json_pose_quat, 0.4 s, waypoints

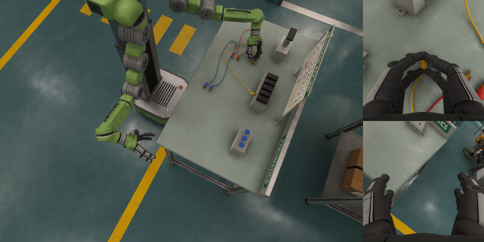R 342 -589 131, 81 24 -53, 50 -75 43, 126, tips 18 -74 147, 18 74 147, -18 74 147, -18 -74 147. L 625 245 27, 37 -53 -76, -82 -57 0, 0, tips 18 3 146, 18 -6 147, -18 -7 147, -18 10 147. Base. Camera 615 -755 1361, -15 28 -95, 89 46 -1
{"right": {"position": [0.342, -0.589, 0.131], "rotation": [0.057, 0.804, 0.348, 0.480], "gripper": 0.126, "thumb": [0.018, -0.074, 0.147], "index": [0.018, 0.074, 0.147], "middle": [-0.018, 0.074, 0.147], "ring": [-0.018, -0.074, 0.147]}, "left": {"position": [0.625, 0.245, 0.027], "rotation": [0.160, 0.831, -0.437, 0.305], "gripper": 0.000, "thumb": [0.018, 0.003, 0.146], "index": [0.018, -0.006, 0.147], "middle": [-0.018, -0.007, 0.147], "ring": [-0.018, 0.010, 0.147]}, "base": [0.000, 0.000, 0.000]}

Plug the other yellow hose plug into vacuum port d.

{"left": {"position": [0.622, 0.250, 0.062], "rotation": [0.161, 0.831, -0.437, 0.305], "thumb": [0.018, -0.032, 0.118], "index": [0.018, 0.044, 0.101], "middle": [-0.018, 0.041, 0.103], "ring": [-0.018, -0.039, 0.105]}}
